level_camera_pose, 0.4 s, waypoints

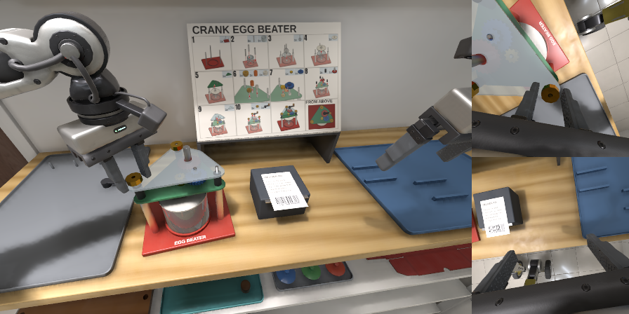R 293 194 255, -7 94 33, 98 0 20, 110. L -182 244 262, 0 100 1, -57 1 -82, 35. Base. Camera 420, 0 60 80, 100 0 0
R573548314493594533598500520110 L454561315500600501443501418035 B500500500

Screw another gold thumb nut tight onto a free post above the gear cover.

L454561315500600501527501404035
